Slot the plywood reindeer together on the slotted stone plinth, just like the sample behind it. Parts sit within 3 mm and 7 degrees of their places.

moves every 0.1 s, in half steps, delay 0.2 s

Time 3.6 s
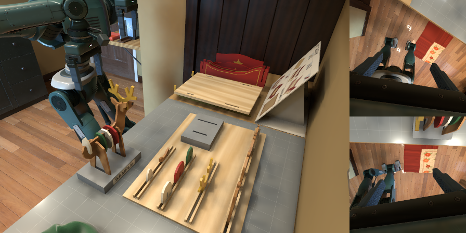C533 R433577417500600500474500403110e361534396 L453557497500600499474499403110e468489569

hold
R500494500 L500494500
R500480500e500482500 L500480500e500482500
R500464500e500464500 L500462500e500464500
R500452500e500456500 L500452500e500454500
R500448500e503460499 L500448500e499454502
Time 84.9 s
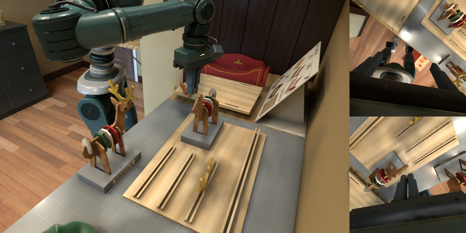C533 R514573395499600499429499430005e446527360 L495543475500600499491499400110e498473548

R546492532500464500500e555488519
R533514523500472500500
R519532512501482498500
R507526504501490498500
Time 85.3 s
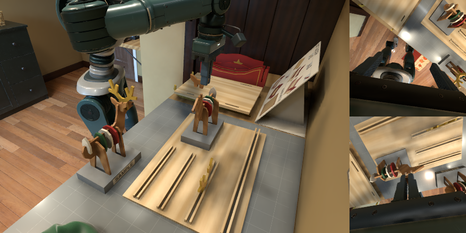C533 R524570402499600499449498414005e458523363 L495542475500600499491499400110e497474549

R502510501
hold
hold
R500504500
R500510500
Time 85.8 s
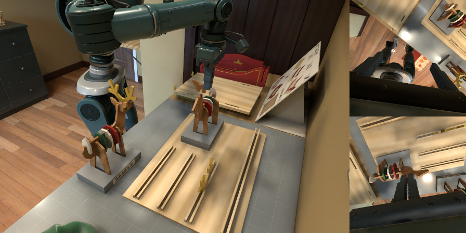C533 R525574403499600499455499411005e461525364 L495543475500600499491499400110e497474549

R498520499
R498528499
R500530500
R500528500
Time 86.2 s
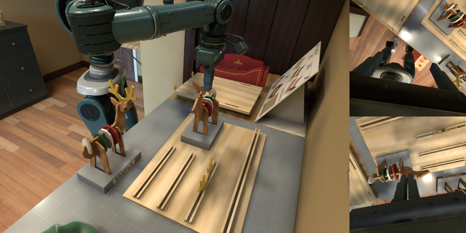C533 R525576403499600499455499411005e461525364 L495543475500600499491499400110e497474549

R500520500
R500512500
hold
hold
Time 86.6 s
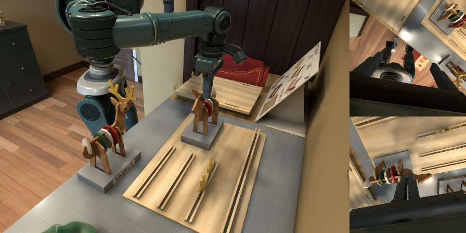C533 R525582403499600499455499411005e460527364 L495543475500600499491499400110e497474549

hold
R500500500500500500510
R500500500500500500507
hold
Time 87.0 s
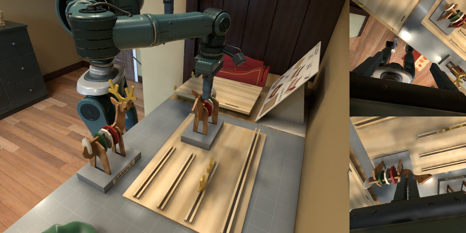C533 R525582403499600499455499411005e460527364 L495543475500600499491499400110e497474549

hold
R500490500
R500474500
R500456496500506500500
R500442487500518500500
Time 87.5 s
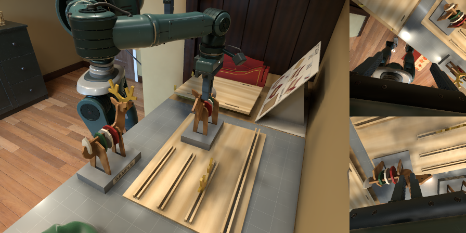C533 R525582403499600499455499411012e460527364 L495543475500600499491499400110e497474549

R498448472500528500500
R495472457499534502500
R494498450499538502500
R495514448500540500500
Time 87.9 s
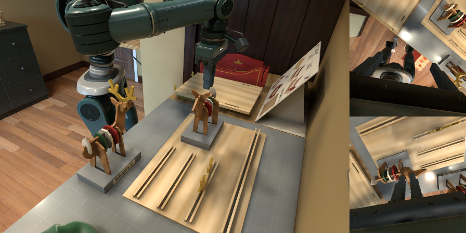C533 R525571400500600499445499416012e459525363 L495543475500600499491499400110e497474549

R495524448500538500500
R495528448498538499500
R495530453498538499500
R493534452500540500500
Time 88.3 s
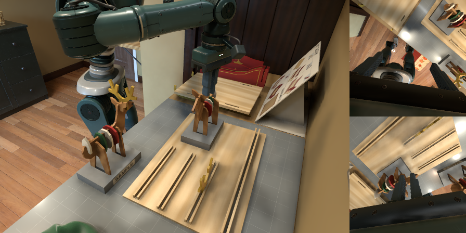C533 R524573389499600500424499435012e454526361 L495543475500600499491499400110e497474549

R495534453500538500500
R495534453500538500500
R496534455500538500514
R494534454500540500500
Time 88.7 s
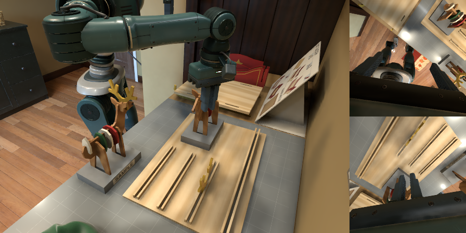C533 R523580379499600500409499458012e449528360 L495543475500600499491499400110e497474549

R495532453498538499500e487500498
R495532453498538499500e490500497
R494534454500538500500e490504497
R494534454500538500500e494508499
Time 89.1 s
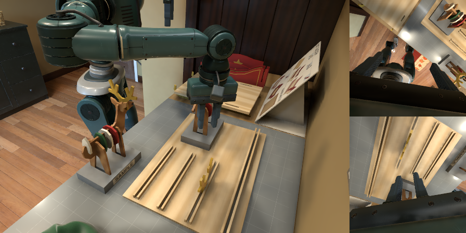C533 R522587369499600500401499485026e447529360 L495542475500600499491499400110e497474549

R495534453500538500500e495504497
R494534454498540499500
R496536455498540499500
R497538458500538500500
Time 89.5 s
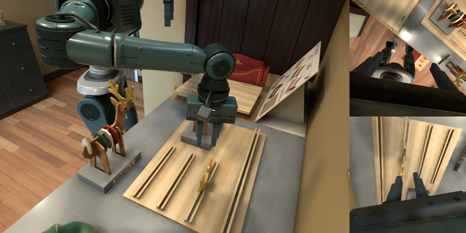C533 R520594360499600500401499513026e445530359 L495543475500600499491499400110e497474549

R497540465500532500500
R497544476500524500500
R497534487498514499500
R500516496
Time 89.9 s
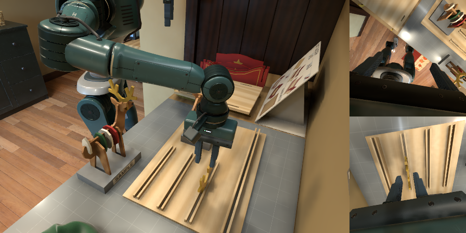C533 R519602351499600500408499539026e446531360 L495543475500600499491499400110e497474549

hold
hold
hold
R497524501503500499500
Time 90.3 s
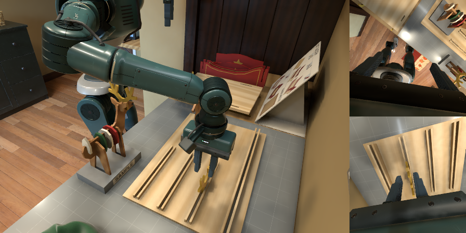C533 R519606349499600499411499545026e447532360 L495542475500600499491499400110e497474549

R497546501
R497558501
R500552500
R498540499
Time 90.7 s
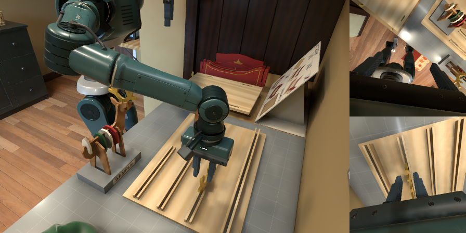C533 R519613349499600501411499545026e447533360 L495543475500600499491499400110e497474549

R500524500
R500512500
hold
hold
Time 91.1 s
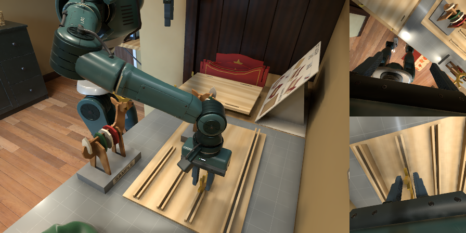C533 R519620350499600500411499545026e450536361 L495543475500600499491499400110e497474549

R500498500500500500474
hold
hold
hold
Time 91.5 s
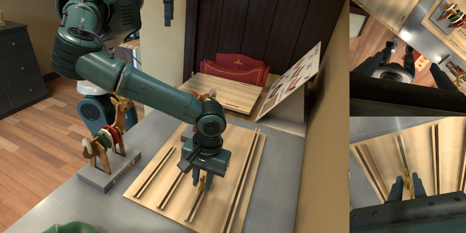C533 R519620350499600500411499545018e450536361 L495543475500600499491499400110e497474549

hold
hold
R500498500
R500484500
R499464502500498500500
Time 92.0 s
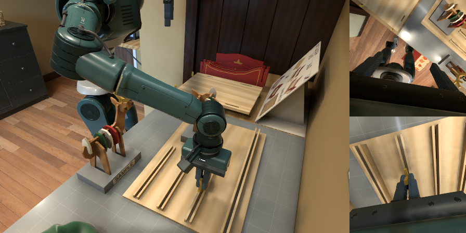C533 R519620349499600500411499545006e450536361 L495543475500600499491499400110e497474549

R501444507500486500500
R503432513500474500500
R504432518500466500500
R503436524500462500500
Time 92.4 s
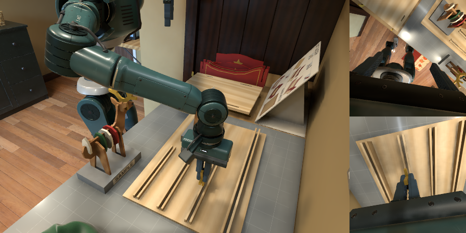C533 R519612350500600500408499539006e448534360 L495543475500600499491499400110e497474549

R505438530500462500500
R504442531500462500500
R506444537500462500500
R506446541500462500500
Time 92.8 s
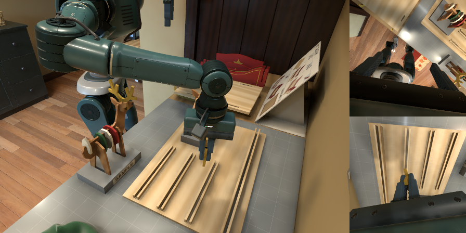C533 R520598355500600500401500514006e445531359 L495543475500600499491499400110e497474549

R505448543501462503500
R505448543501462503500e508484502 Le500500500
R506450546500460500500
R506452546500462500500
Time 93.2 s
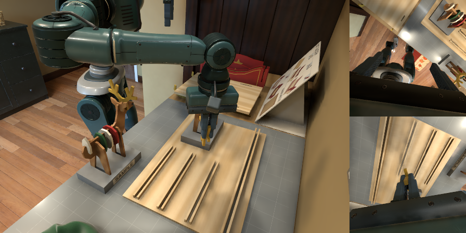C533 R521587364499600500401499486006e445530359 L495543475500600499491499400110e497474549

R505452547500462500500
R508450547502462501500
R508452547502462501500
R507452548500462500500
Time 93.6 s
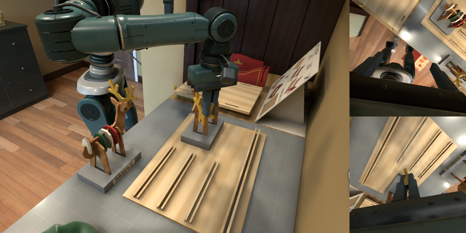C533 R522576373500600500409499459006e447527360 L495543475500600499491499400110e497474549

R505452547500460500500
R506454550500460500500
R507458553500462500500
R508464555500462500500
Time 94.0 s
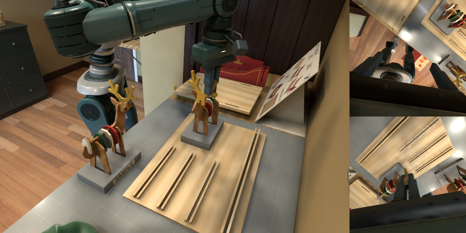C533 R523566383499600500424499435006e451525361 L495543475500600499491499400110e497474549

R506486555500462500500
R506510550500464500500
R503530533502472501500
R501540516502482501500e502500501
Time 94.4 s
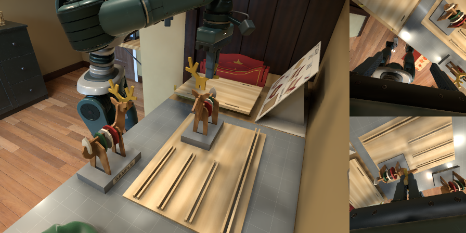C533 R525561395500600499445499417006e457523363 L495543475500600499491499400110e497474549

R499528502500492500500e500502500
R500510500e498502499
hold
R500500500500500500500
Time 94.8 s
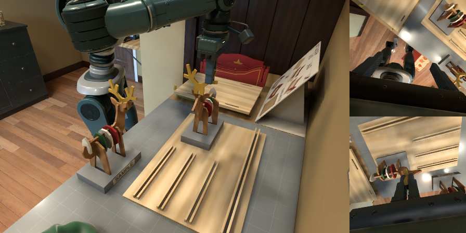C533 R525567398499600499455499411006e459523363 L495542475500600499491499400110e497474549

hold
R499504497
R498510499
R500518500
R500520500
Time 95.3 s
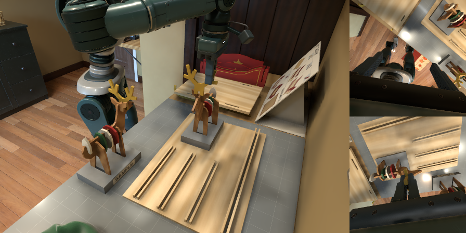C533 R525567398499600499455499411006e459523363 L495543475500600499491499400110e497474549

R500522500
R500522500
R500522500
R498522499
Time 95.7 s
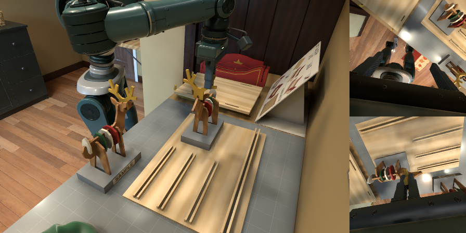C533 R525571398499600499455499411006e458525363 L495543475500600499491499400110e497474549

R498516499
R500510500
hold
hold
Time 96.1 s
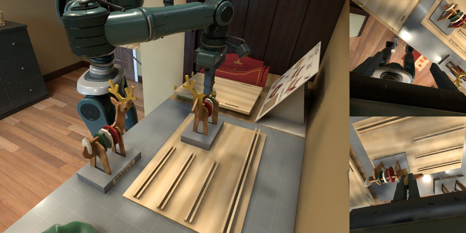C533 R525576398499600499455499411006e458526363 L495543475500600499491499400110e497474549

hold
R500500500500500500510
R500500500500500500506
hold
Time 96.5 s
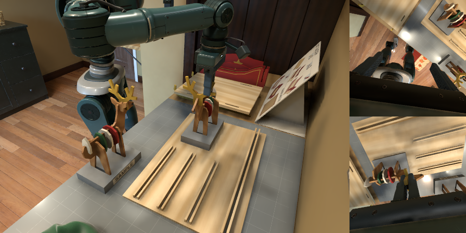C533 R525576398499600499455499411006e458526363 L495543475500600499491499400110e497474549

hold
R500492500
R500478500
R500456500
